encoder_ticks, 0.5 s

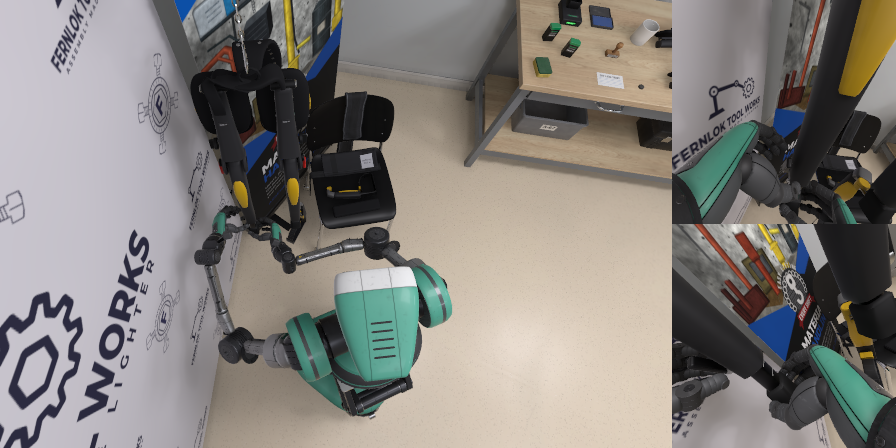R joints 69 -4 -84 85 -8 -80 165, 555 222 917, 61 70 -36, 71 -69 -15, 37, tips 15 22 124, 21 72 125, 4 74 125, -12 74 121, -28 70 109. L joints 32 42 6 108 71 -72 37, 567 254 1016, 15 -73 -66, -99 -12 -8, 49, tips 15 -15 125, 21 -78 125, 4 -79 125, -12 -79 122, -28 -81 110. Torso joints 209. Base. Camera -19 242 2409, 30 -20 -93, -39 -92 7
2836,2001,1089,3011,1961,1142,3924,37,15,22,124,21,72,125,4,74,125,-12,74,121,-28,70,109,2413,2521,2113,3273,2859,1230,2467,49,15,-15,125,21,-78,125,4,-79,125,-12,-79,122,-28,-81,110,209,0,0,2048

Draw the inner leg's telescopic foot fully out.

2760,1990,1056,2952,1879,1188,3973,21,16,51,114,20,56,121,4,64,122,-12,69,120,-28,69,109,2648,2534,1934,3052,2952,1045,2220,50,15,-14,125,21,-78,125,4,-79,125,-12,-80,122,-28,-81,109,208,0,0,2048
